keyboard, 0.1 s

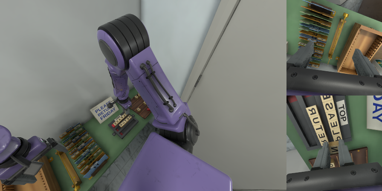R -122 568 393, 0 100 1, -72 0 69, 23. L -344 420 66, 0 100 0, -53 0 -85, 94. Base. Head -58 46. Camera 632, 0 72 69, 100 0 0

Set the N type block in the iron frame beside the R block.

R> a9 f2 s20 q1 x10
